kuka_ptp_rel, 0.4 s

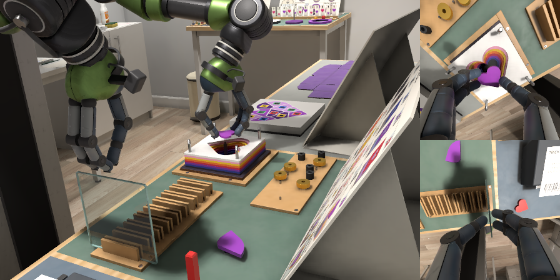R joints 4 -9 105 36 -97 91, 407 -188 167, 0 -7 -100, 0 -100 7, 7, tips 0 -13 145, 12 11 147, -12 11 147. L joints 2 0 81 30 -108 49, 401 177 78, 0 -1 -100, -67 -75 1, 30, tips 0 24 145, 12 -23 146, -12 -24 146. Torso joints 827. Base. Camera 850 -637 414, -48 80 -36, 87 49 -8

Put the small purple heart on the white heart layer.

R: PTP_REL {A1 0.01, A2 -0.07, A3 0.10, A4 0.00, A5 -0.01, A6 -0.01}
R: GRIP(6.8)
L: GRIP(15.7)
